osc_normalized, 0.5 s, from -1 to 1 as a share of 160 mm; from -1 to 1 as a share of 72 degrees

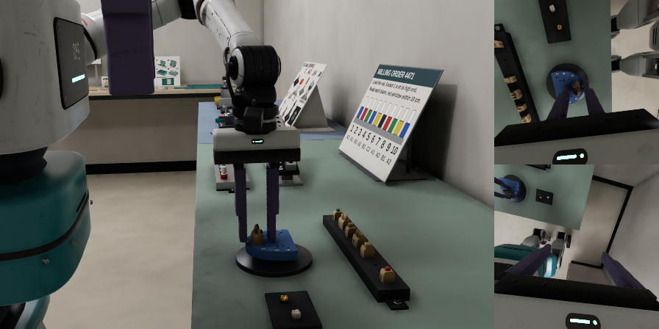R 231 -286 323, 0 0 -100, 0 -100 0, 128. L 387 76 49, 0 0 -100, -100 8 0, 34. Base. Camera 246 -646 336, 17 96 -23, 98 -18 -2

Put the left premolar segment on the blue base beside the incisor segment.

[0.000, 0.000, 0.000, 0.000, 0.000, 0.000, -1.00, -0.007, 0.001, 0.053, 0.000, 0.000, 0.000, 0.55, 0.000, 0.000, 0.000]
